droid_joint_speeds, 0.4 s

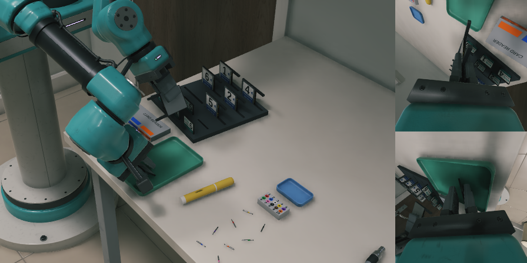R joints 0 72 41 16 69 -2, 822 -156 28, -2 57 -82, -7 -82 -57, 15. L joints -23 57 96 -91 41 7, 756 -18 113, 58 22 -79, -81 7 -58, 4. Camera 1525 -691 811, -56 55 -62, 69 72 1

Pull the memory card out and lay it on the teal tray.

[0.02, 0.00, -0.01, 0.00, 0.01, -0.01, 0.84, 0.00, 0.00, 0.00, 0.00, 0.00, 0.00, 1.00]
